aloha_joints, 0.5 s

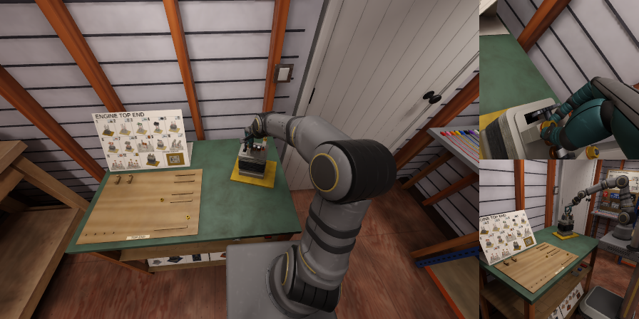R joints 19 17 28 105 -9 24 0, 544 79 228, 0 0 -100, 97 23 0, 2, tips 14 28 105, 13 48 105, 5 37 59. Torso joints 577. Base. Camera 17 154 746, 65 -4 -76, -6 -100 0
[0.327, 0.289, 0.497, 1.836, -0.165, 0.411, 0.005, 0.03, 0.014, 0.028, 0.105, 0.013, 0.048, 0.105, 0.005, 0.037, 0.059, 0.577, 0.000, 0.000, 0.000]

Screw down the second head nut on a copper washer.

[0.327, 0.288, 0.497, 1.838, -0.165, 0.410, 0.006, 0.09, 0.005, 0.025, 0.105, 0.020, 0.051, 0.105, 0.005, 0.037, 0.058, 0.577, 0.000, 0.000, 0.000]
